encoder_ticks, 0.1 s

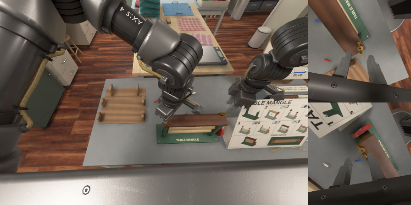R joints 121 54 -121 137 -74 8 101, 380 -344 260, 0 0 -100, -92 38 0, 34. L joints 118 -15 -108 113 -57 15 -97, 340 -71 256, 1 0 -100, -71 71 -1, 34. Torso joints 877. Base. Camera 122 -4 694, 56 -3 -83, -5 -100 0
3423,2666,667,3607,1211,2135,3202,34,3389,1876,823,3332,1399,2218,945,34,877,0,0,2048

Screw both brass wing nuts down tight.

3539,2649,651,3557,1193,2255,3160,34,3461,1909,882,3330,1381,2308,939,34,877,0,0,2048
